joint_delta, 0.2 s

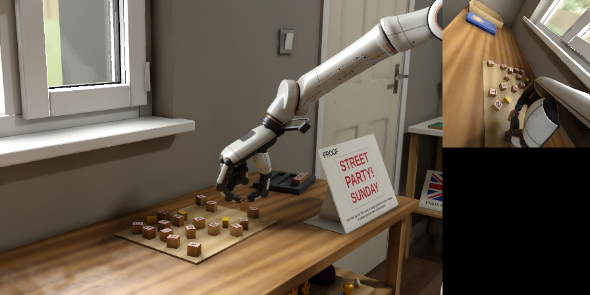R joints 10 19 104 33 47 -93, 660 6 805, -1 0 -100, 78 63 0, 6, tips 25 46 155, 26 85 157, 9 63 90, -14 59 80, -31 59 73. Torso joints 349. Base. Camera 179 1162 1218, 42 -88 -21, -90 -43 1

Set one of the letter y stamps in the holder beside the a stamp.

R510495499493505505494t501513495i502488494m500501499r500502499l500500499 B500500500
